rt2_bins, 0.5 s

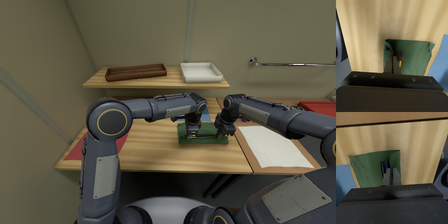R 416 -275 50, 0 0 -100, -100 0 0, 6. L 414 -112 50, 0 0 -100, 100 0 0, 2. Base. Head 0 42. Camera 56 -1 549, 74 0 -67, 0 -100 0

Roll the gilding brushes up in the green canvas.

0 130 128 128 128 128 128 242 130 128 128 128 128 128 248 128 128 128 128 128
